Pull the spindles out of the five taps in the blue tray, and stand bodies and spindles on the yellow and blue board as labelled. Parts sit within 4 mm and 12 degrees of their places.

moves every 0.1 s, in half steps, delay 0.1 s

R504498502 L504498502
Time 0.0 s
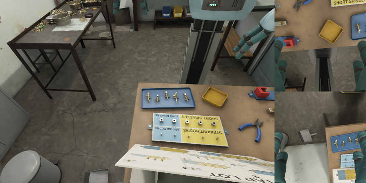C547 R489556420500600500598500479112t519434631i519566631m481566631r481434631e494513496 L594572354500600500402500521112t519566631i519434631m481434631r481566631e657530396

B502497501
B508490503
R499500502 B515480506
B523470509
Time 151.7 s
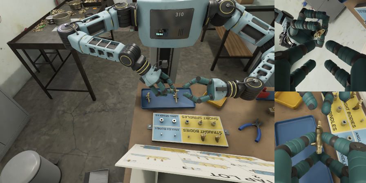C547 R525615356568570476472495404005t519488631i519509630m481503629r481494629e422574407 L541607348400506508498564424014t519515631i519485631m481485631r481515631e648593400

hold
Ri501465475
R499500502 L498500504
hold
L497500503
R499500502
L499500502
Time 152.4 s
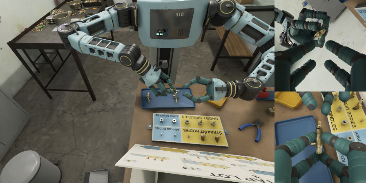C547 R525616356568570476472495404005t519488631i519509630m481503629r481494629e422574407 L541607348400506508498565424014t519515631i519485631m481485631r481515631e648594400

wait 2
L489502504500504500500
L480506506499508502500
L474506508501508503500
R499500502 L474506508
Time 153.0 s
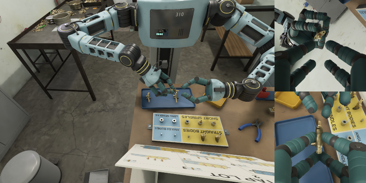C547 R525616356568570476472495404005t519488631i519509630m481503629r481494629e422574407 L540607349401506510496564424014t519515631i519485631m481485631r481515631e647594399

L476506509500504500500
L481504509
hold
Rt500524487i501466475 L494502504500500500500
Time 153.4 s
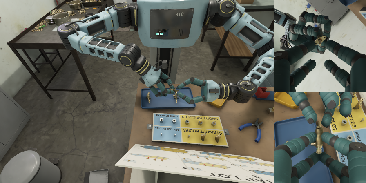C547 R525616356568570476472495404005t519488631i519509630m481503629r481494629e422574407 L536608350401505512494565424014t519515631i519485631m481485631r481515631e644596397

hold
L499500502
hold
Lt500495500i500505500m500506500r500495500
hold
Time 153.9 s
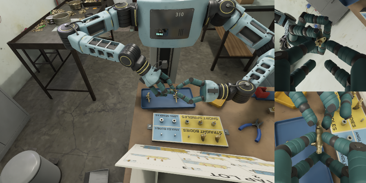C547 R525616356568570476472495404005t519488631i519509630m481503629r481494629e422574407 L535609350401505512494565424014t519515631i519485631m481485631r481515631e644596397

Lt500495500i500505500r500495500
Lt500495500i500505500m500506500r500495500
Lt500495500i500505500m500506500r500495500
Ri501466476 Lt500495500i500505500r500495500
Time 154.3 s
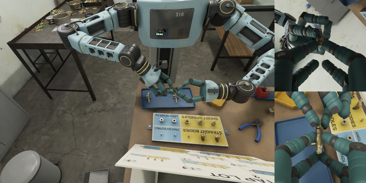C547 R525616356568570476472495404005t519488631i519509630m481503629r481494629e422574407 L535609350401505512494565424004t519510631i519490631m481491631r481510631e644596397

Lt500498499i500503499m500503499r500498499
Lt500495497i500509495m500507495r500493496
Lt500492495i500514492m500513492r500488493
Lt500491495i500515492m500514492r500486493
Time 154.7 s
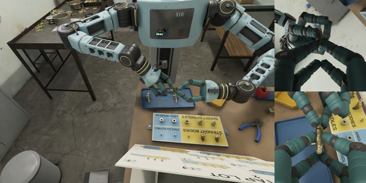C547 R525616356568570476472495404005t519488631i519509630m481503629r481494629e422574407 L535609350401505512494565424001t519508631i519491632m481494631r481507631e644596397

Lt500490495
Lt500490496i500513494
hold
hold
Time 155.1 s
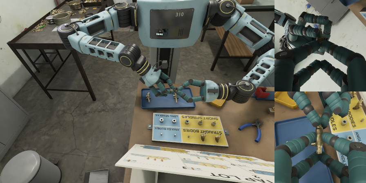C547 R525616356568570476472495404005t519488631i519509630m481503629r481494629e422574407 L535609350401505512494565424000t519508631i519493630m481495630r481506630e644596397

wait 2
L504498502
Rt500524486i501467477 L506496501
L514494498
L520494496
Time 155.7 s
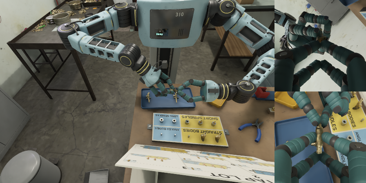C547 R525616356568570476472495404005t519489631i519509630m481503629r481494629e422574407 L536608350401505512494565424000t519507631i519492631m481495630r481506630e644596397

L522494495
L521494497
L516494499
L509496500
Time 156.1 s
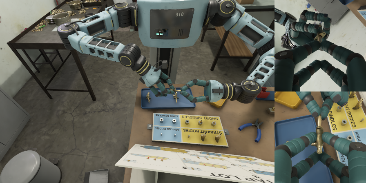C547 R525616356568570476472495404005t519489631i519509630m481503629r481494629e422574407 L539608349401505512494565424000t519507631i519492631m481495630r481506630e645595398

hold
hold
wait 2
L509498500499500497500
R500498500497498501500 L521498499494500493500
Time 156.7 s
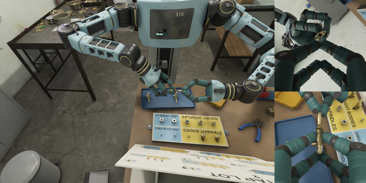C547 R525616356568570476472495404005t519489631i519509630m481503629r481494629e422574407 L540607348401505512494565424000t519507631i519492631m481495630r481506630e646595398

R501496489484494510500 L536496494485502480500
R503494475465486523500 L544496490474504466500
R505490456440474543500 L549498479463506452500
R509488438421464560500 L547502469458510443500
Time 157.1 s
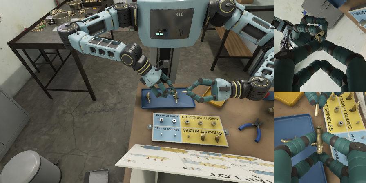C547 R525616353564571472477483404005t519489631i519509630m481503629r481494629e422573406 L545607347402517512500558419000t519507631i519492631m481495630r481506630e648591399

R509484425410458575500 L546506462454512437500
R509484418409454588500 L544508457455516435500
R510482416413452596500e581444434 L543508456456518433500
R512482417421454604500e594432436 L541508455459522432500
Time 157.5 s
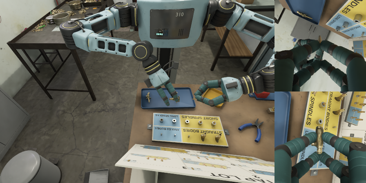C547 R526614341544575450514440421005t519489631i519509630m481503629r481494629e430568398 L553609341414550511509536407000t519507631i519492631m481495630r481506630e648584396

R515484416429454610500e611432437 L541508455459524430500
R520488419437456616500 L540508457462528430500
R534496427447458623500 L540508457466530431500
R547506436456462627500 L537508458469532433500
